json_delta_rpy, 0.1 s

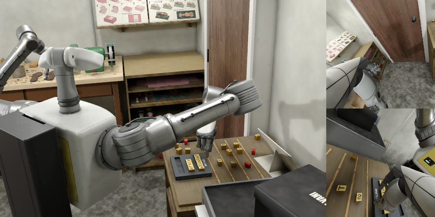R 547 -185 82, 0 1 -100, -96 -28 -1, 15, tips 15 28 134, 17 73 135, 7 46 76, -11 43 71. L 381 558 338, 0 0 -100, -100 0 0, 104, tips 9 10 133, 25 -112 135, 6 -113 135, -11 -113 131. Camera -527 -882 823, 70 60 -39, 64 -77 -5

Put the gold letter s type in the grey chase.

{"right": {"position": {"x": 7.4, "y": -8.0, "z": -1.4}, "rotation": {"roll": 0.2, "pitch": 0.1, "yaw": 8.0}, "middle": {"middle_x": 0.0, "middle_y": -0.1, "middle_z": 0.9}}, "left": {"position": {"x": 0.1, "y": 0.0, "z": 0.0}}}
